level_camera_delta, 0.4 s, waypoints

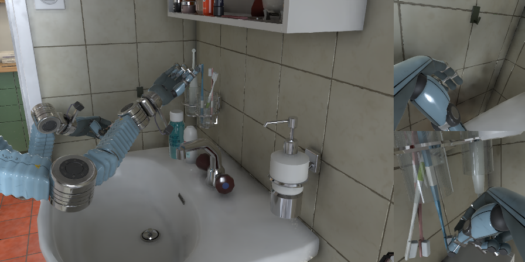R -1 197 1072, 73 -67 -11, 18 3 98, 6, tips 17 67 126, 16 110 127, 6 70 81, -9 63 72, -20 61 63. L -278 442 1115, 72 69 -9, -7 -6 -100, 108, tips 16 -23 126, 25 -155 127, 7 -155 127, -11 -156 122, -28 -156 103. Camera 616, 0 35 94, 100 0 0

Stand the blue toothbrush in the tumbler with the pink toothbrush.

R466492500500500500523t499481501i500521500m501499500r500500500l501500499 L500500500
